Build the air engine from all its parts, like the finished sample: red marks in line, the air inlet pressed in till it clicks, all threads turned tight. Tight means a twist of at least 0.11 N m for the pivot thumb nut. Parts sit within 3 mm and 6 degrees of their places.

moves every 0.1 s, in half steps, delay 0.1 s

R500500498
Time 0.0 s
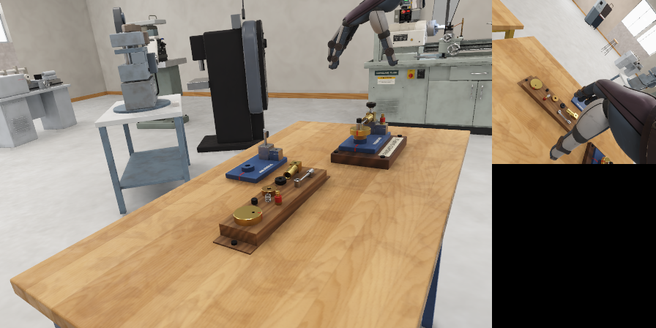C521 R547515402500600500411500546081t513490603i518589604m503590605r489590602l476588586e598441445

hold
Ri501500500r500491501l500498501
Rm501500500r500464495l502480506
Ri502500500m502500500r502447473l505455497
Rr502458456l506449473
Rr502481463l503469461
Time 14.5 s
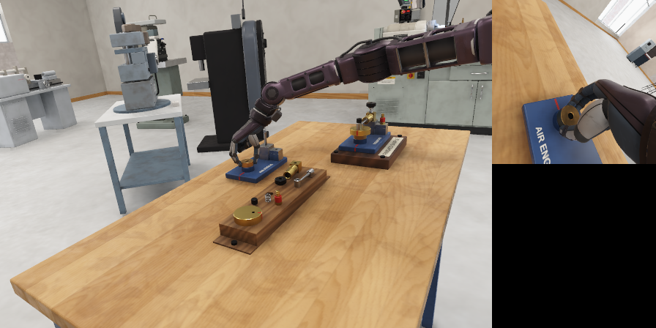C521 R490583476502600496400502492028t513517605i520559605m505558605r492536547l482535543e575522467

R502498498t501510498i499495499m500496499
R502496498t500501500i500500501m500500501
Rt500498500i500502500m500502500
R502494498t500496500i500504500m500504500
R502480494t500491499i500511499m500512499r500500501l500500501
R504464486500496500500t500481500i500520500m500522500r500499504l501498502e508474512
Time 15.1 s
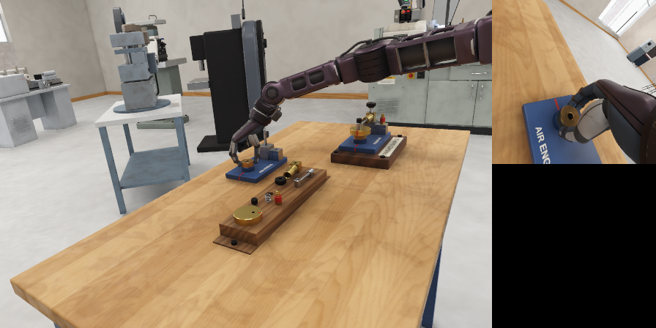C521 R490583476503600496400502492034t513514605i520561606m505560606r492536547l482535543e575522467

R503466456500488502500t500486500m500517500r500499503l500498504e508468514
R502476424502480502500r500498503l500499503
R501486400502474502500r500498503
R501490392502472502500l500500501
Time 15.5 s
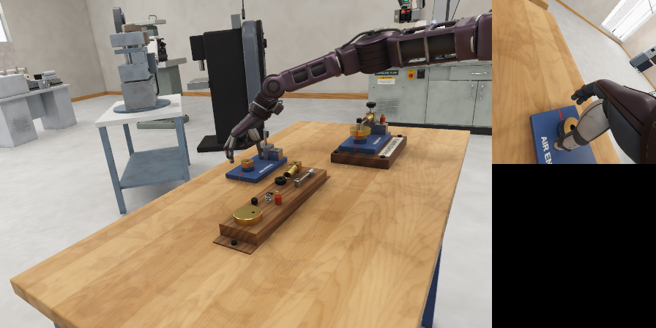C521 R490577469502600496401501485069t513498605i520580606m505580606r492534551l482533546e576516469

R503492390500472502500l500500501
R503492392500472502500r500501502l500500503
R501492390500472502500e481490480
R501492390500472502500e473492475
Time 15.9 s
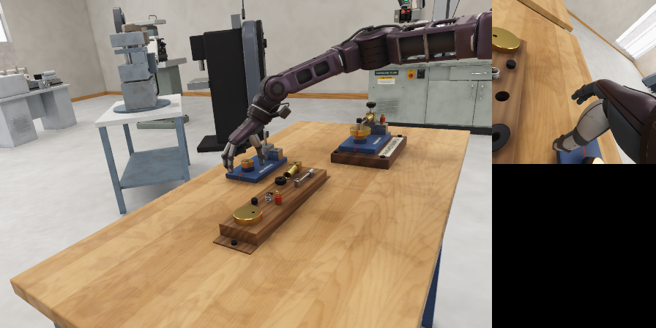C521 R491576447501600498406500466070t513498604i520581606m505580606r492533554l482533548e575514468

R501494390502470502500e473496471
R503494392502470502500e469500467
R501492390502472502500e469496461
R503492392500472500500e467498457
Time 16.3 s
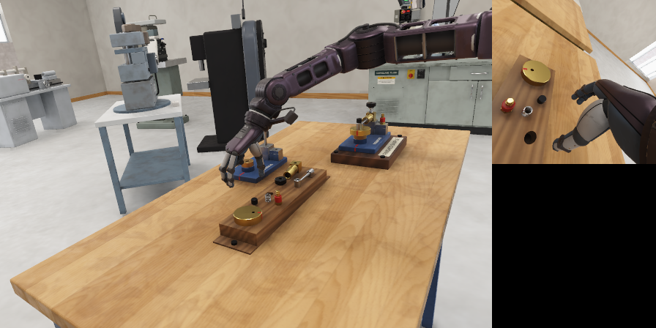C521 R491574425500600499415500447070t513498604i520581606m505580606r492534555l482533550e569513462

R501494396500474500500
R502498408502476502500
R502510436502484502500
R503520464500490500500
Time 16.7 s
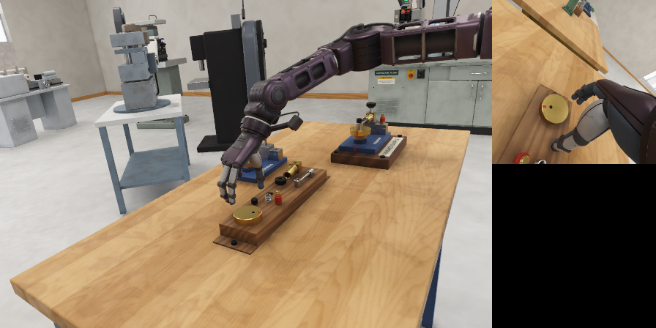C521 R491574404500600500426500432070t513498604i520581606m505580606r492534555l482533550e563513453

R502516486
R502506496
R502500498
hold
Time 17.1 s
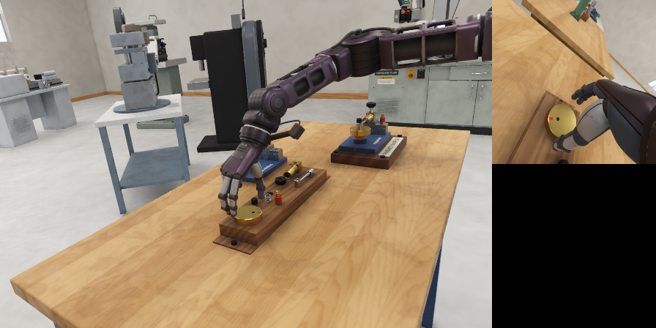C521 R491577400500600500429500429070t513498604i520581606m505580606r492534555l482533550e562515450

hold
R500510498
R500520498
R502526498
R502522498
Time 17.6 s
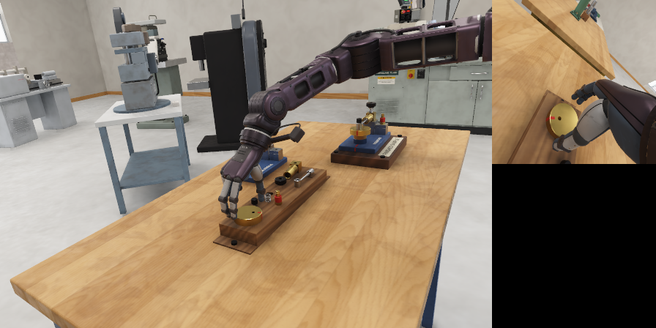C521 R491579400500600500429500429070t513498604i520581606m505580606r492534555l482533550e562517450

R502516498
R502512498
hold
hold
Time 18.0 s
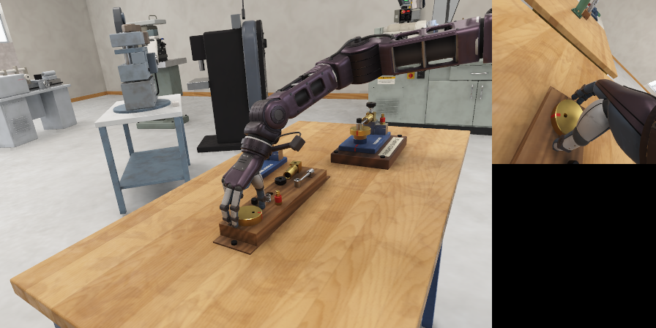C521 R491583400500600500429500429070t513498604i520581606m505580606r492534555l482533550e562519449

R500498498
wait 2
Rt500505500i500496500m500495500
hold
Rt500505500i500496500m500495500
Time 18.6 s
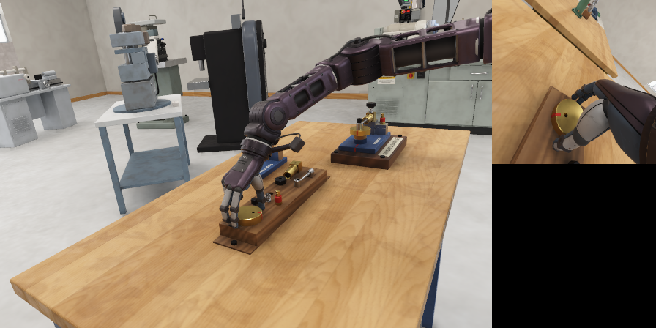C521 R491583400500600500429500429068t513499605i520580606m505579606r492534555l482533550e562519449

Rt499505500i500496500m500495500
Rt499505500i500496500m500495500
Rt500505500i500496500m500495500
Rt500499500i500496500m500499500
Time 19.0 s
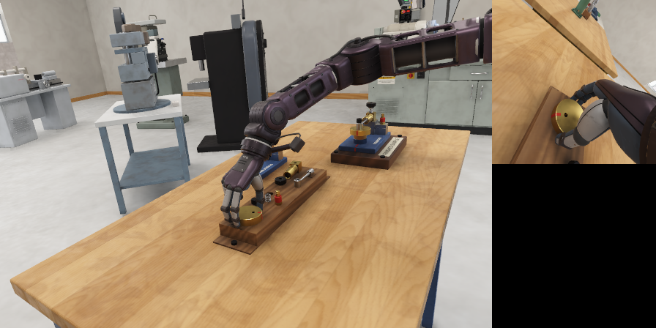C521 R491583400500600500429500429056t513505605i520574606m505573606r492534555l482533550e562519449

Ri500496500
Rt500501500i500501500
Rt500513500i499496500m500494499l501500499
Rt501523498i499490500m500489498r500500498l501500498
Rt502529495i499486499m500486497
Rr500500497l500500498
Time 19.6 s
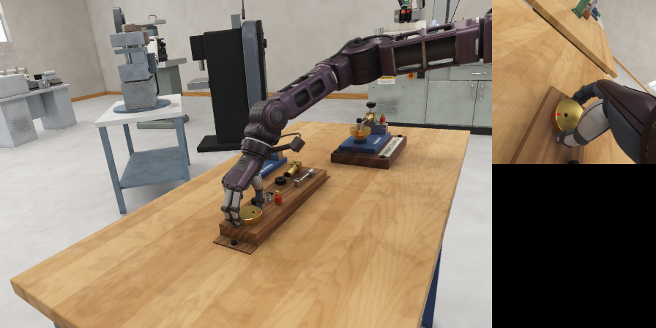C521 R491583400500600500429500429052t513507605i520571606m505571605r492534554l482533548e562519449

Ri499486498m500485497l500500498
R502490498r500500498
R502472498r499500498l500500498
R502446500500502502500e500462510
R502420502500504500500t501528495r500500498l500501498
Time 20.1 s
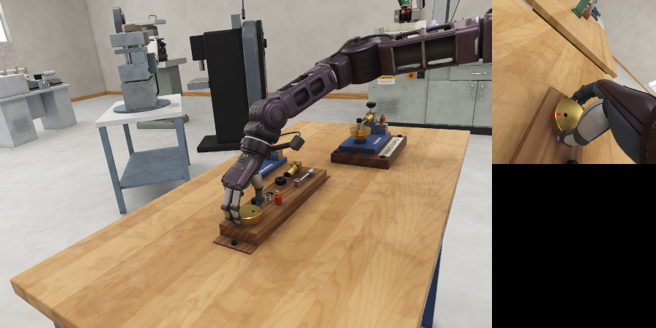C521 R491581400500600500429500429051t513507605i521571605m505571605r492534551l482533546e562518449

R503412522500518500500
R503424550500538500500
R504448576500556500500r500501498l500501499
R502474588500564500500
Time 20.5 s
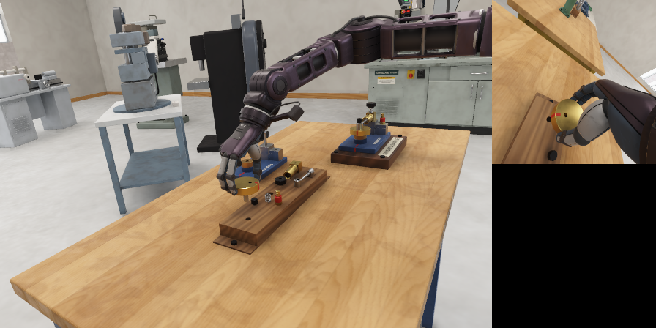C521 R491566405500600500421500439051t512507605i521571605m505571605r492534549l482534544e564507454

R502490592500570500500e525466529
R502496592500570500500e523470523
R502496594500570500500t502528495r499501499l500500499
R502496594500570500500
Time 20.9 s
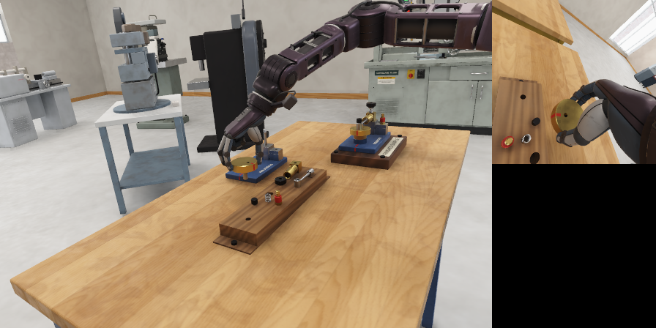C521 R491563424500600500402500482051t512507605i521571605m505571605r492535547l482535543e569500461

R502496594500572500500
R502496594500570500500
R502496592500570500500e502500502
R502496592500570500500e496496494
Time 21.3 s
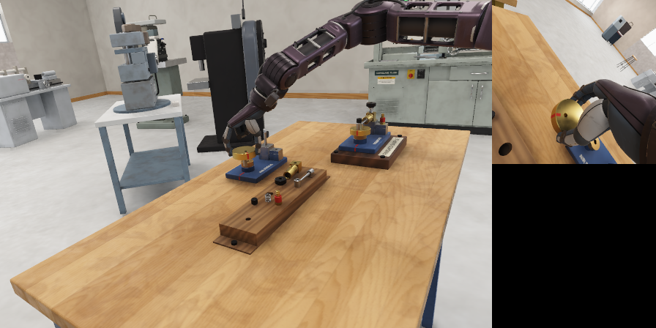C521 R491563444500600500405500531051t512507605i521571605m505571605r491535547l481535542e572499464

R502494592502570500500
R502494594502570500500
R504506586500566500500
R504520576500558500500
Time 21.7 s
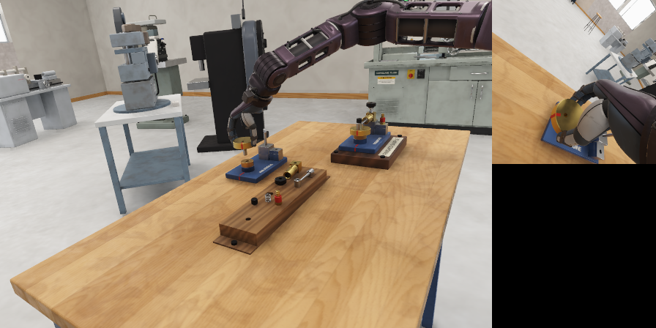C521 R490563464500600500431500572051t512507605i521571605m505571605r491535547l481535542e571499463

R501532554500544500500
R501534528502524500500
R502526508t503528495r500501500
R502512500
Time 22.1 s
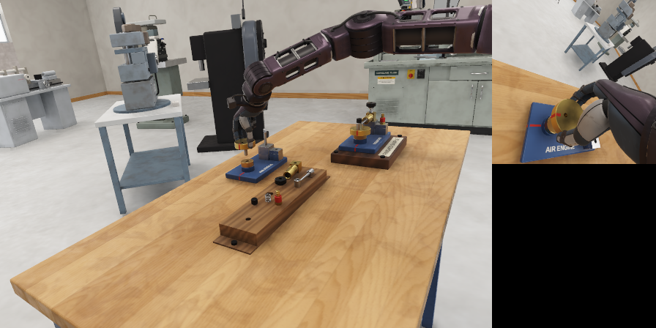C521 R490569476500600500457500590051t512507605i521571605m505571605r491535547l481535542e567506459

hold
R502496496
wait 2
R504498498500502500500
R504500496498502500500
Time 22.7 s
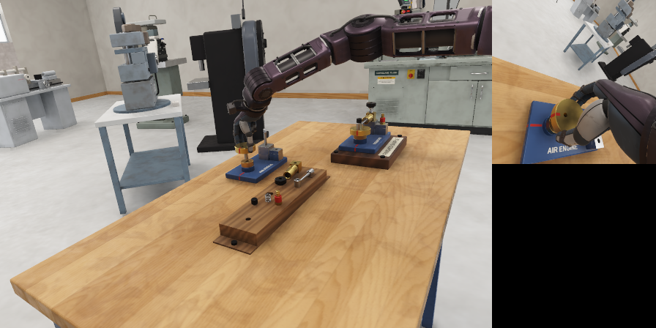C521 R490571476500600500457500590051t513507605i521571605m505571605r491536547l481535542e567507458

R504502496
R504504498
R504506498
R502506498
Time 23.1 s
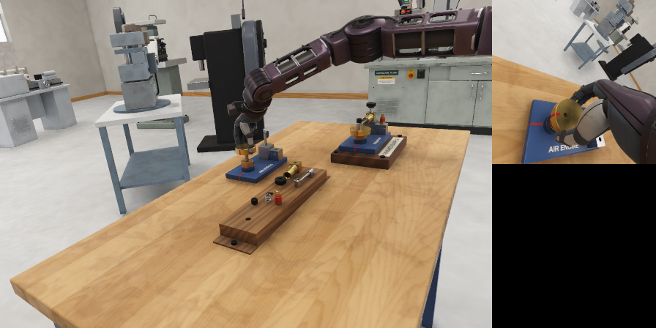C521 R491573476500600499458501591051t513507605i521571605m505571605r491536547l481535542e567508458

R502506496
R502506496
R502506496
R502506498
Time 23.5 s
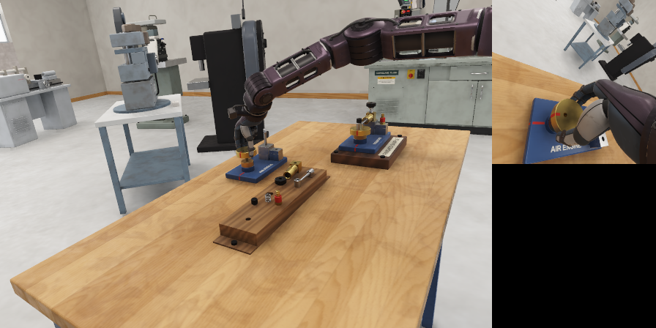C521 R491575476500600499458501591051t513507605i521571605m505571605r491536547l481535542e566509458

R502506498
R502506498
R502506496
R504506498
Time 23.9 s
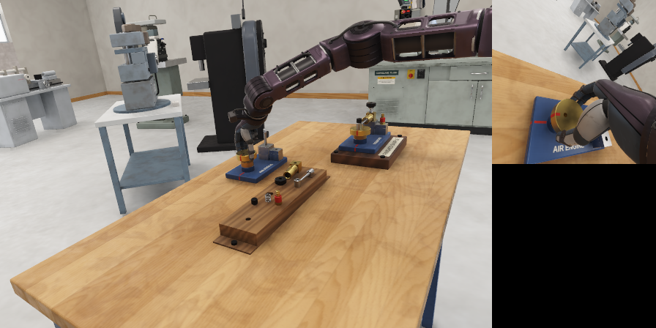C521 R491577476500600499458501591051t513507605i521571605m505571605r491536547l481535542e566511458

R504506498
R502504498
R502500496
hold
